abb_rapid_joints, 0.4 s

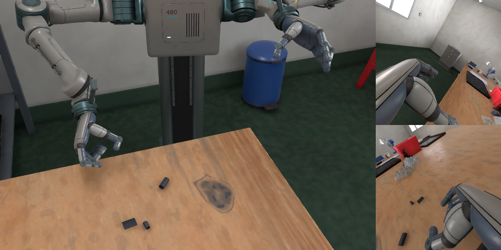R joints 116 68 53 108 44 30 -56, 646 -214 66, 43 74 -52, 77 -60 -20, 27, tips 16 15 108, 16 78 106, 6 37 87, -9 32 78, -18 33 70. L joints 143 74 58 129 17 83 -51, 582 252 301, 87 -38 -33, -41 -91 -4, 93, tips 15 10 122, 21 -103 119, 4 -105 123, -13 -106 119, -28 -102 98. Torso joints 615. Camera 1349 -61 746, -77 5 -64, 6 100 0
T_ROB_R: MoveAbsJ [115.6,68.1,53.4,108.2,44.1,30.0,-56.2], vmax, fine, tool0;
T_ROB_R: g_MoveTo 27.2;
T_ROB_R: Set_thumb [15.8,15.2,108.4];
T_ROB_R: Set_index [16.1,78.4,106.5];
T_ROB_R: Set_middle [6.5,36.6,86.7];
T_ROB_R: Set_ring [-8.7,31.6,78.5];
T_ROB_R: Set_little [-18.2,32.6,70.4];
T_ROB_L: MoveAbsJ [143.3,74.2,58.2,129.2,16.5,82.9,-50.6], vmax, fine, tool0;
T_ROB_L: g_MoveTo 93.1;
T_ROB_L: Set_thumb [15.0,9.7,122.0];
T_ROB_L: Set_index [21.3,-103.4,119.1];
T_ROB_L: Set_middle [4.0,-104.9,122.9];
T_ROB_L: Set_ring [-12.6,-105.6,119.4];
T_ROB_L: Set_little [-28.3,-101.5,98.4];
Set_torso [615.4];

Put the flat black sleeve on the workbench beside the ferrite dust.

T_ROB_R: MoveAbsJ [109.8,47.6,55.9,79.8,82.9,32.2,-95.7], vmax, fine, tool0;
T_ROB_R: g_MoveTo 12.4;
T_ROB_R: Set_thumb [16.6,23.8,104.9];
T_ROB_R: Set_index [16.7,73.1,104.2];
T_ROB_R: Set_middle [6.5,36.0,85.7];
T_ROB_R: Set_ring [-8.7,31.0,76.7];
T_ROB_R: Set_little [-17.6,31.7,69.4];
T_ROB_L: MoveAbsJ [143.2,74.5,58.1,129.4,16.3,82.7,-50.5], vmax, fine, tool0;
Set_torso [616.9];
